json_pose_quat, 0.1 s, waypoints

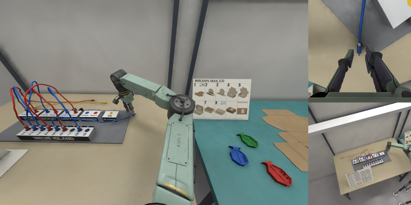R 807 179 60, 11 -10 -99, 66 75 0, 28. Base. Camera 244 3 517, 82 2 -57, 3 -100 0
{"arm": {"position": [0.807, 0.179, 0.060], "rotation": [0.071, 0.351, 0.933, -0.026], "gripper": 0.028}, "base": [0.000, 0.000, 0.000]}

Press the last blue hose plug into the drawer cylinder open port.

{"arm": {"position": [0.808, 0.178, 0.051], "rotation": [0.039, 0.357, 0.933, -0.014], "gripper": 0.023}}
